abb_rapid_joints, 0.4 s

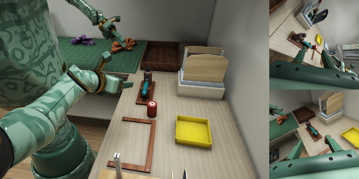R joints 43 63 -84 136 4 -37 -109, 359 -103 219, 59 65 -47, 74 -67 0, 75. L joints 41 81 -74 125 53 -5 68, 402 229 238, 59 -66 -46, -16 -65 74, 50. Torso joints 456. Base. Camera 333 -662 580, 11 80 -58, 99 -15 -2
T_ROB_R: MoveAbsJ [42.5,62.6,-84.3,135.7,3.6,-37.4,-109.3], vmax, fine, tool0;
T_ROB_R: g_MoveTo 75.0;
T_ROB_L: MoveAbsJ [40.8,81.0,-74.0,125.3,52.7,-4.6,68.0], vmax, fine, tool0;
T_ROB_L: g_MoveTo 50.1;
Set_torso [456.0];
Set_base [0.0,0.0,0.0];

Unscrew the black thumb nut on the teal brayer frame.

T_ROB_R: MoveAbsJ [56.9,48.9,-90.6,131.0,28.0,-49.7,-115.8], vmax, fine, tool0;
T_ROB_L: MoveAbsJ [60.0,73.6,-87.9,121.8,63.1,-19.8,40.1], vmax, fine, tool0;
